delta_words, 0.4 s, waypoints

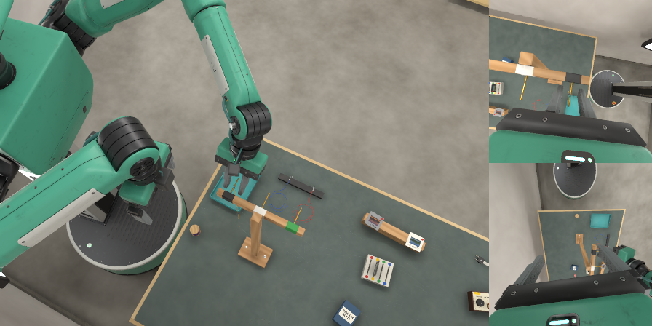R -184 774 262, 0 100 0, 31 0 95, 110. L -42 971 340, -20 90 -38, -89 0 46, 30. Camera 1420, -2 92 38, 100 2 0

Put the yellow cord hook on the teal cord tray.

R right 0 tipaway 0 L right 1 down 2 tipaway 0
